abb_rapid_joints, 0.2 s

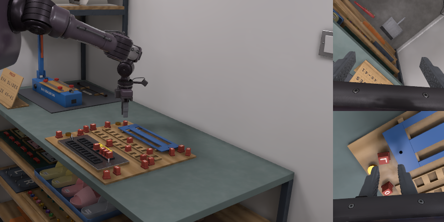R joints 55 50 -63 59 -77 -17 -23, 528 -414 76, 0 0 -100, -91 -40 0, 31. L joints -28 130 30 112 -72 30 137, 444 320 364, 0 0 -100, 0 100 0, 110. Torso joints 885. Base. Camera -1256 -801 683, 95 10 -31, 13 -99 5
T_ROB_R: MoveAbsJ [55.1,50.0,-63.2,58.5,-77.1,-17.4,-22.6], vmax, fine, tool0;
T_ROB_R: g_MoveTo 30.8;
T_ROB_L: MoveAbsJ [-27.9,129.8,30.5,111.7,-72.1,30.1,136.6], vmax, fine, tool0;
T_ROB_L: g_MoveTo 110.0;
Set_torso [885.4];
Set_base [0.0,0.0,0.0];

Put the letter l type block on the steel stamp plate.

T_ROB_R: MoveAbsJ [56.2,47.5,-64.8,53.2,-75.1,-16.9,-28.9], vmax, fine, tool0;
T_ROB_L: MoveAbsJ [-27.7,129.7,30.5,111.9,-72.2,30.1,136.7], vmax, fine, tool0;
Set_base [0.0,0.1,0.0];
